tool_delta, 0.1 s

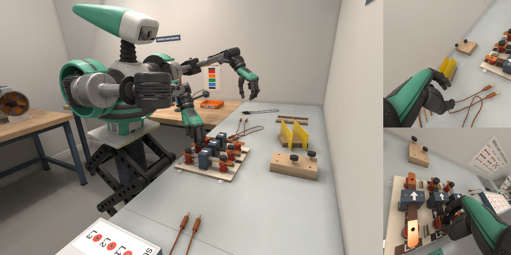R 4 349 756, 1 100 0, 37 -1 -93, 16, tips 13 32 124, 23 63 125, 5 63 124, -10 43 56, -22 42 50. L 252 224 960, 0 100 0, -66 0 75, 32, tips 15 -24 125, 23 -70 125, 6 -70 125, -10 -40 66, -22 -39 59. Base. Camera 1216, -2 36 93, 100 6 0

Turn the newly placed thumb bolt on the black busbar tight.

R500503498499499520485t508535483i499483494m500485493r500499501l501500500 L500499500500500500499t500500500i500501500m500500500r500500500l500499500 B500500500
